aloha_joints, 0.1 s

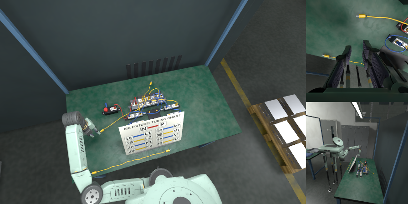R joints -87 109 74 85 61 110 -32, 598 311 194, -8 -17 -98, 44 -89 12, 27. Torso joints 596. Base. Camera 283 103 1189, 39 -19 -90, -28 -96 8
[-1.527, 1.909, 1.297, 1.479, 1.062, 1.927, -0.550, 0.22, 0.596, 0.000, 0.000, 0.000]

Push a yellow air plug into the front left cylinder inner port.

[-1.516, 1.903, 1.322, 1.463, 1.081, 1.918, -0.353, 0.22, 0.595, 0.000, 0.000, 0.000]
